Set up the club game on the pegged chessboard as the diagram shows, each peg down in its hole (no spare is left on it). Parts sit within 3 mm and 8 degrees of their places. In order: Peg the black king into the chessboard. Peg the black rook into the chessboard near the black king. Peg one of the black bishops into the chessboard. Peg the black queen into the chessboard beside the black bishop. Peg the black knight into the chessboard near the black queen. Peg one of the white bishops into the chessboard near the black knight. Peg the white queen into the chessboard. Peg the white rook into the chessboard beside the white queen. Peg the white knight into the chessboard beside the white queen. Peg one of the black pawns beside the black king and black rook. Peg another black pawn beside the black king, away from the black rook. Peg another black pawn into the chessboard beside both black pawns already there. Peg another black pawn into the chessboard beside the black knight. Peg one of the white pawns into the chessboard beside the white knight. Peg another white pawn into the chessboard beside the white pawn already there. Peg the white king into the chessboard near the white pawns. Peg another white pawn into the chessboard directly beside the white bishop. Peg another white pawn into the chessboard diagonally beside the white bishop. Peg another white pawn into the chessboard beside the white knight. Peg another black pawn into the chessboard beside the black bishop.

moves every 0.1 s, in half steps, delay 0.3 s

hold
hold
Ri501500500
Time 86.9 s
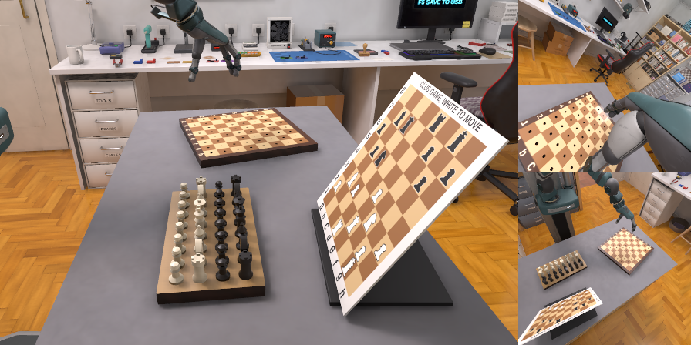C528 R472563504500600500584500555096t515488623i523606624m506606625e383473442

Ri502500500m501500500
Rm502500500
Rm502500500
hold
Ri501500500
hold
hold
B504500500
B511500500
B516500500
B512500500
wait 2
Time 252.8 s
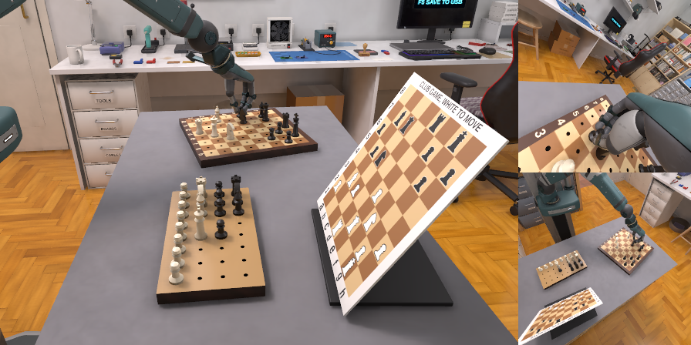C528 R487592526500600500580500560005t515536624i523558625m506556625e405496459

R499508498t501509497i500495498m500498499
R498512497t502510497i499495498m500497499
R499514496
R500512497i499495499
Rt501509497m500497499
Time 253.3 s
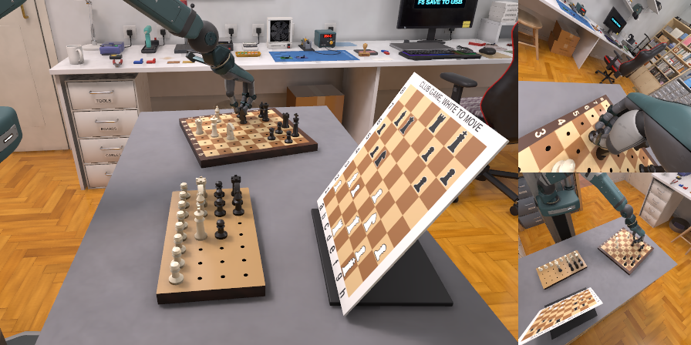C528 R487592526500600500580500560004t515537624i524557625m506555625e405496459

R500506500i499494498
hold
hold
R499504498
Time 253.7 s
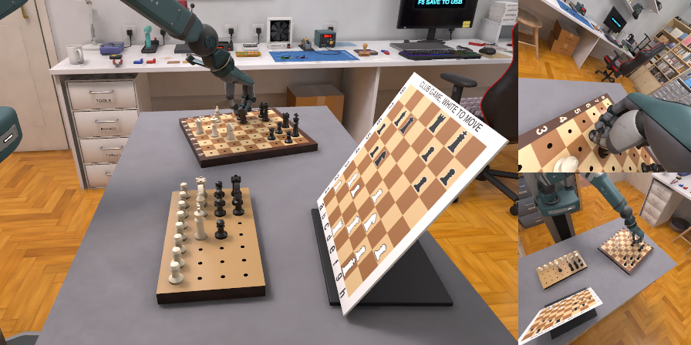C528 R487594525501600500580499560003t515538624i524558625m506555625e405497459

R499502498t501507498i499496499m500498499
Rt500502500i500499500m500499500
Rt500499500i500501500m500501500
R500502500t500497500i500503500m500503500
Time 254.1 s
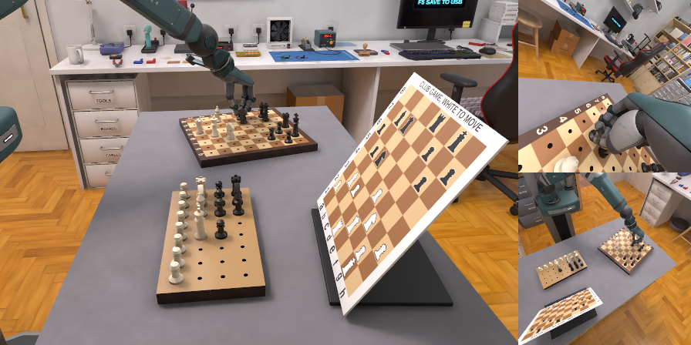C528 R487594525500600500580499560003t515538624i524557625m506555625e405497459

Rt500496500i500504500m500505500
Rm500504500
hold
Rm500503500
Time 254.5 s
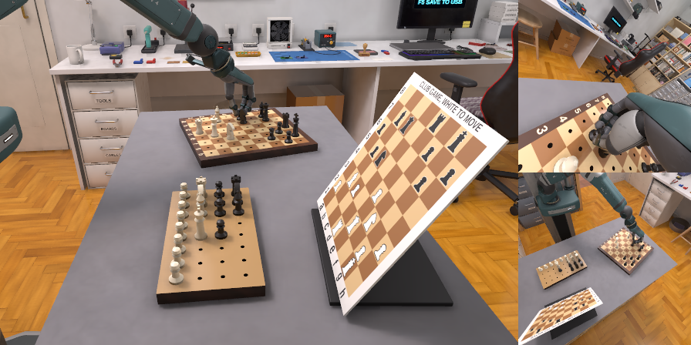C528 R487594525500600500580500560008t515535624i525560625m506556624e405497459

R500498500t500499500i499500500
R500494500
R500488503t500499500m500501501
R500474503t500499500
R499460498
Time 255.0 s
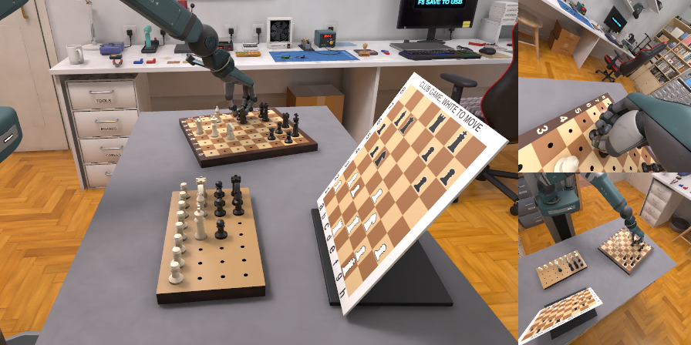C528 R487594525500600500580500560014t515533624i524562625m506561625e405497459

R498442480500502500500
R496432456500506500500t500501500m500499500
R493440426500510500500t500505499i500498499m500497499
R490458404498512501500t501500500i501500500m500499500
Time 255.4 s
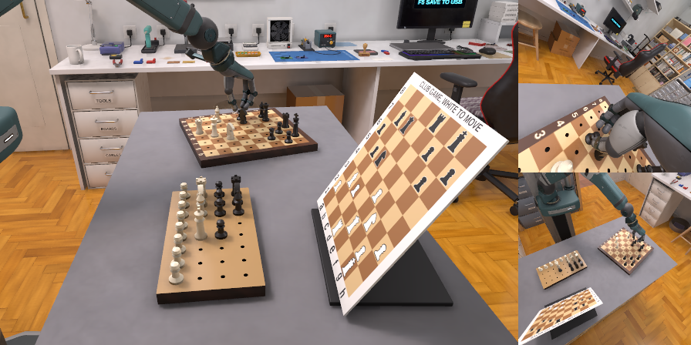C528 R487589526500600500580500560015t515532624i524562625m506563626e404495458

R490476394498514501500t500503499i500498500m500498499
R491486388498516501500t501506498i499497499m500497498
R491494385498516501500t500499500i500499500m500501500
R491498385498516501500m500501501
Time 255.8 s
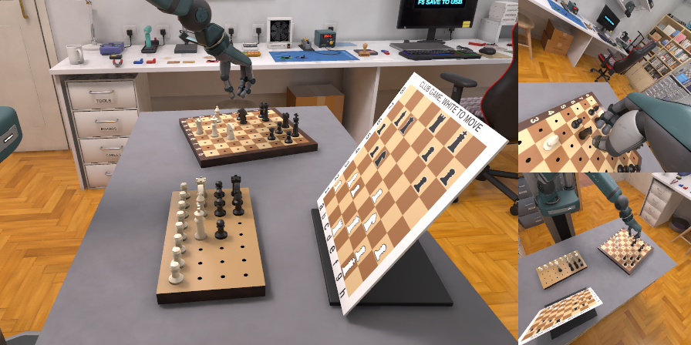C528 R486577512500600500584499555012t515534624i524561625m506561625e398483449

R491500385500518500500
R490500384500520500500t500498501
R490500384498520501500
R491500385498520501500
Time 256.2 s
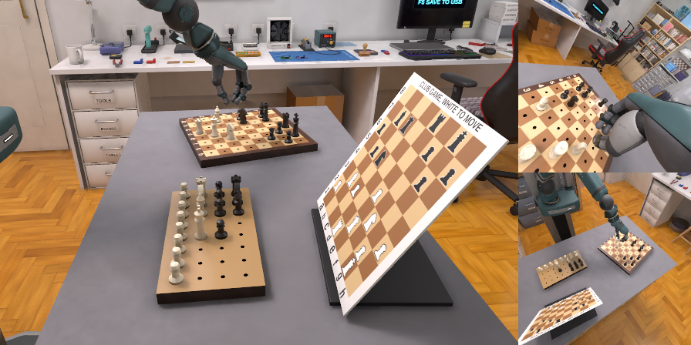C528 R483575488500600500590500545010t515535623i524560625m506560625e393475439

R491500385498520501500
R490500384498522501500
R490500384498522501500
R492500383500522500500
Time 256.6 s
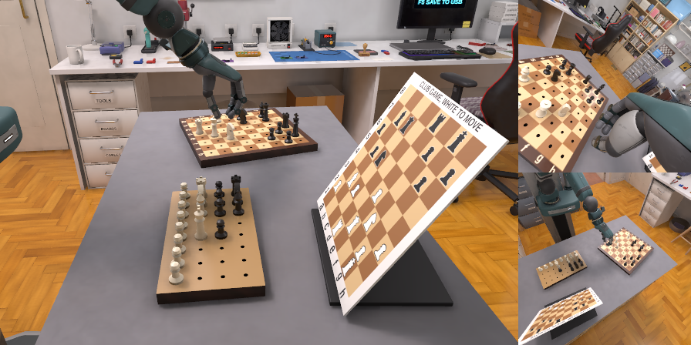C528 R481575464500600501595500531013t515533624i524560625m506560625e388469429

R492500383500524500500
R489500382498524501500
R489500382498524501500
R491500381500524500500
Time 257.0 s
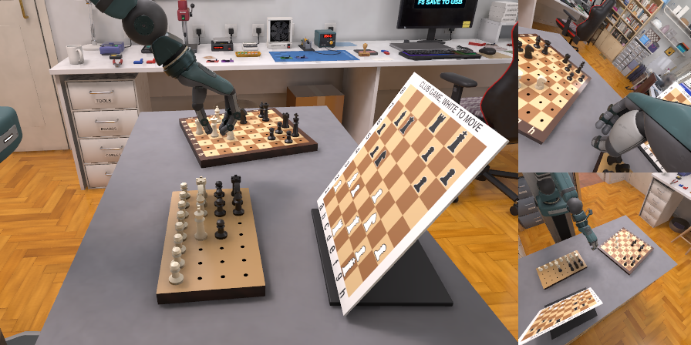C528 R478575444500600500598500517013t515533624i524560625m506560625e383466422

R491500381499526498500
R491500381499524498500
R489500382498524501500
R489500382498524501500
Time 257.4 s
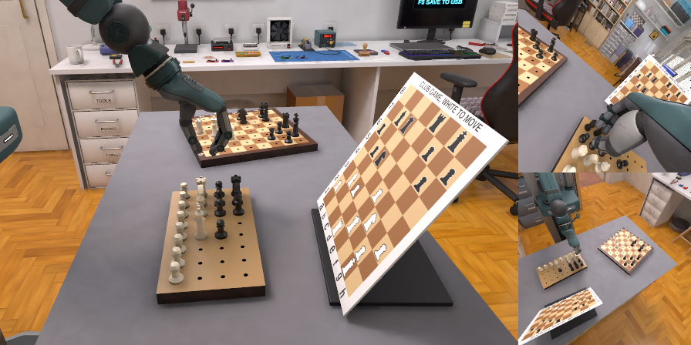C528 R476575417500600501600500497013t515533624i524560625m506560625e380465416

R488500381498526501500
R488502381500526500500
R490504384500524500500
R489506389498522501500
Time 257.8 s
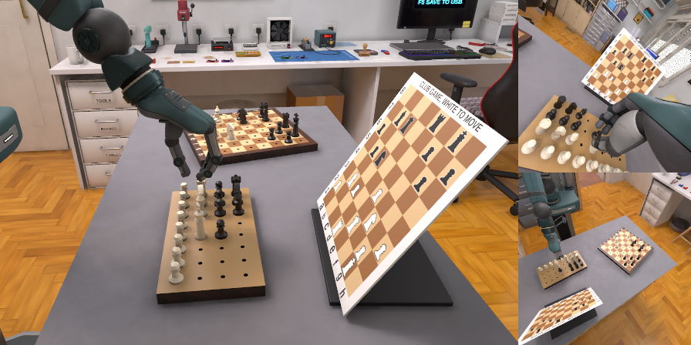C528 R474575396500600500598500481013t515533624i524560625m506560625e379465410

R491508405497518500500
R492510427499514498500
R494516455
R496520478498502501500
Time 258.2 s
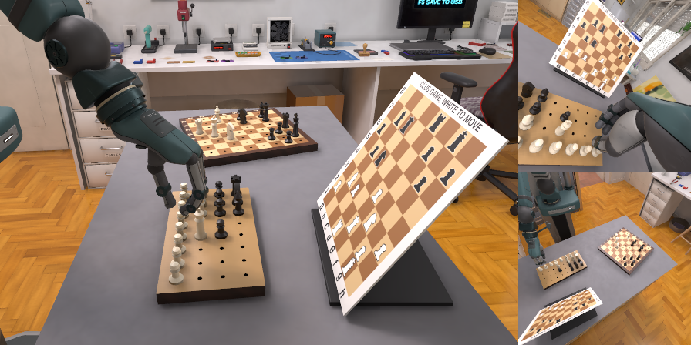C528 R471576373500600501593500463013t515533624i524560625m506560625e381466403

R497514492
R499506498500500500500
hold
hold
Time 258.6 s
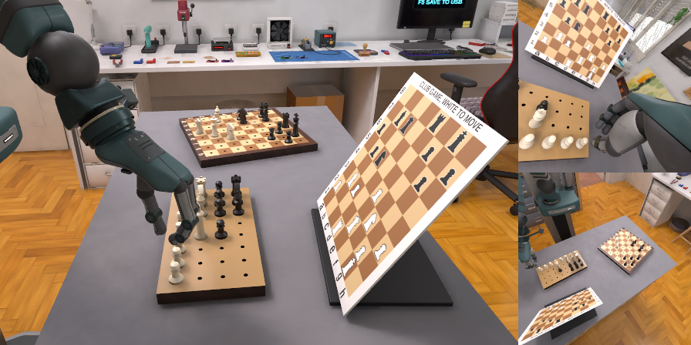C528 R470579360500600500590500456013t515533624i524560625m506560625e383468399

R500512500
R501526502
R503538500
R500544500
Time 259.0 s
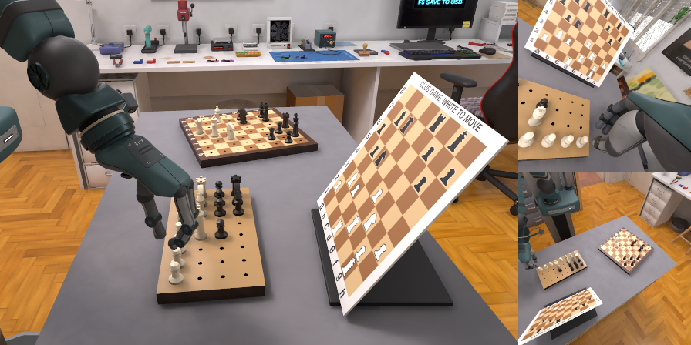C528 R470580360500600500590500456013t515533624i524560625m506560625e384468399

R500540500
R500532500
R500524500
R500518500
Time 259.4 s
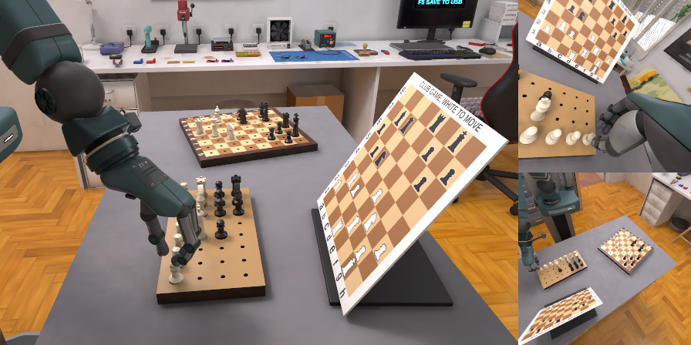C528 R470587360500600500590500456013t515533624i524560625m506560625e388471397

R500510500
hold
hold
Rt500505500i500496500m500495500
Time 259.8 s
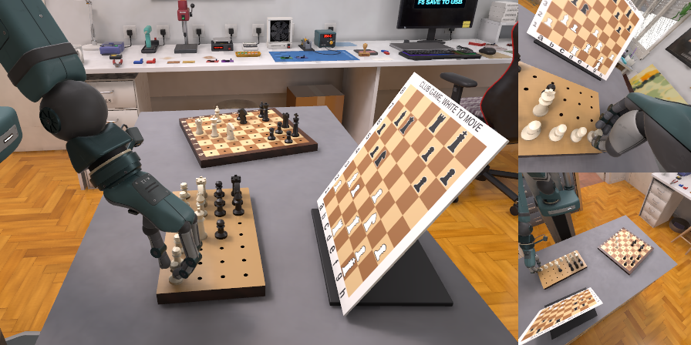C528 R470593360500600500590500456013t515533624i524560625m506560625e391473395

hold
Rt500505500i500495500m500495500
Rt500500499i499500500
Rt500505498i499498499m500498499
hold
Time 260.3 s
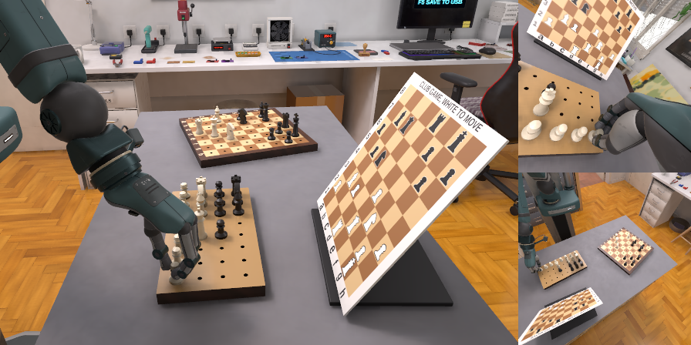C528 R470593360500600500590500456007t515535625i524558626m507557626e391474395

hold
hold
R498490501
R498478501
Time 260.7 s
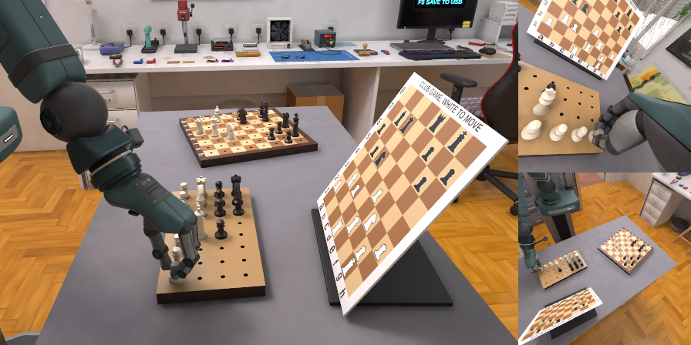C528 R470593360500600500590500456006t515536624i524557625m507556625e391473395

R500464503
R501452509
R503440528500496500500
R503432549500490500500
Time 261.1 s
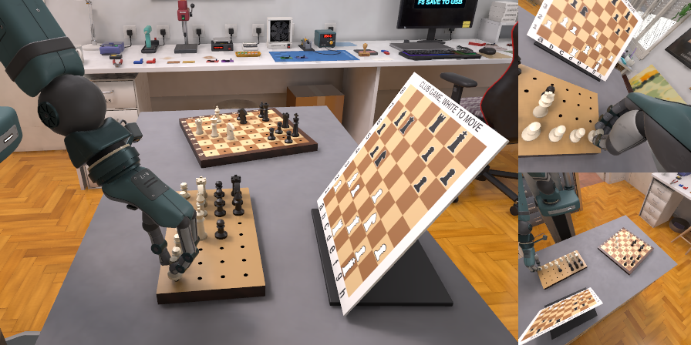C528 R470590360500600500590500456006t515536624i524558625m507556625e390472396

R504440574500484500500
R506456594500480500500
R506474604500478500500
R507486609501478502500
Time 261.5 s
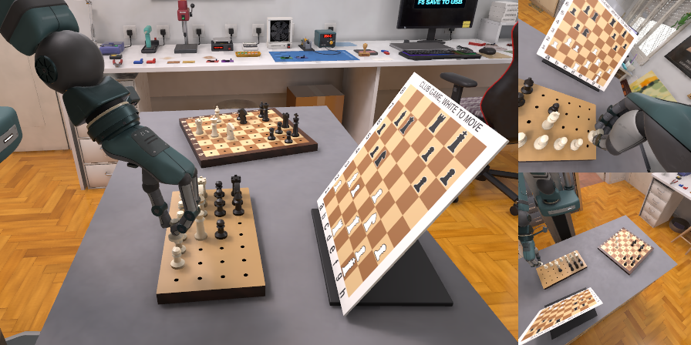C528 R470577367500600500592500460006t515536624i524558625m507556625e383467401

R508494610501476502500
R510498613500476500500
R509500615502476499500
R509500615502476499500
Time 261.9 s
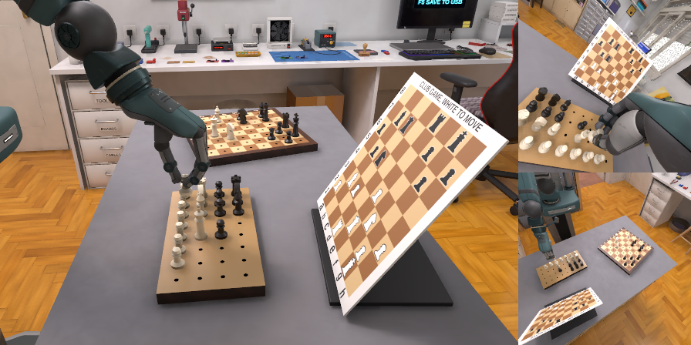C528 R472572389500600500597500476006t515536624i524558625m507556625e377464408

R508500613500476500500
R506500614501476502500
R507502616501476502500
R509502615502476499500
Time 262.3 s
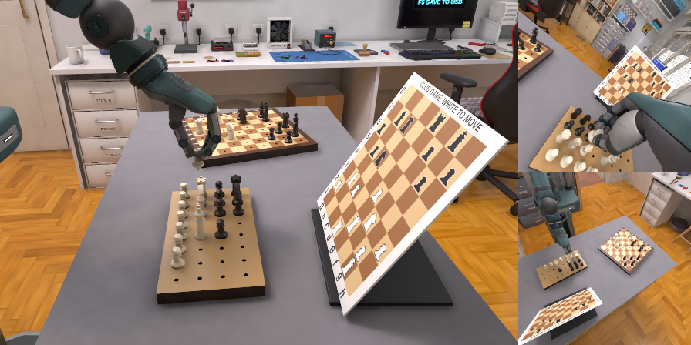C528 R473572411500600500600500494006t515536624i524558625m507556625e376463414

R509500615502476499500
R506500614502476499500
R506502614500476500500
R506506614501478502500
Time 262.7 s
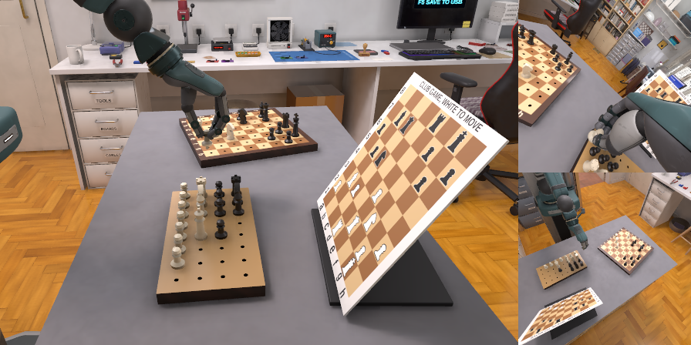C528 R475572432500600500600500509006t515536624i524558625m507556625e378464419

R505512613503480500500
R504520611502480499500
R505534603502480499500
R504548588502484499500
